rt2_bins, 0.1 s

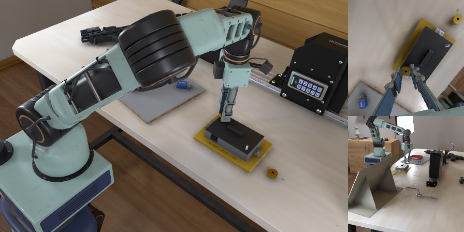R 439 -212 71, 0 1 -100, -70 -72 0, 24. Base. Camera -205 -543 697, 57 46 -68, 65 -76 4

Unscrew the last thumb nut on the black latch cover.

0 128 128 128 128 128 128 255 128 128 128
